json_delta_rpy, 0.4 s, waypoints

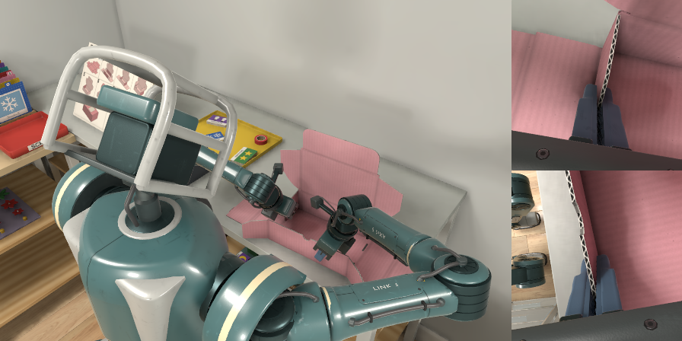R 427 -92 38, 0 35 -94, 100 8 3, 3. L 501 75 35, 59 4 -81, 8 -100 1, 3. Base. Camera -253 -480 882, 60 53 -60, 65 -76 -2

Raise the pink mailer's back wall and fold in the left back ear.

{"right": {"position": {"x": 0.8, "y": 0.3, "z": -0.7}, "rotation": {"roll": -0.6, "pitch": -0.2, "yaw": -0.1}, "grip": 0.21}, "left": {"position": {"x": -1.7, "y": -0.2, "z": -11.6}, "rotation": {"roll": 0.2, "pitch": 1.1, "yaw": -0.5}, "grip": 0.03}, "base": {"forward": 0.1, "left": 0.0, "turn_left": 0.0}}
